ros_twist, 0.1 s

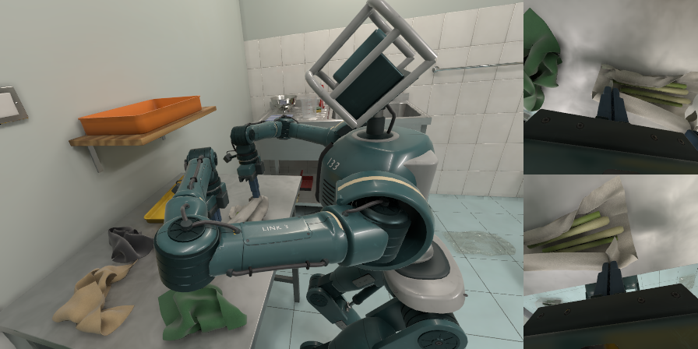R 375 -87 915, -10 1 -100, -2 -100 -1, 2. L 435 106 911, 0 0 -100, -1 -100 0, 2. Base. Camera 121 606 1330, 28 -86 -42, -96 -26 -10

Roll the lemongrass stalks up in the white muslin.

right_twist: {linear: {x: -0.056, y: -0.002, z: 0.001}, angular: {x: 0.03, y: 0.18, z: 0.00}}
right_gripper: {position: 0.003}
left_twist: {linear: {x: -0.082, y: 0.003, z: 0.030}, angular: {x: 0.01, y: 0.05, z: -0.02}}
left_gripper: {position: 0.003}
cmd_vel: {linear: {x: 0.000, y: 0.000}, angular: {z: 0.00}}
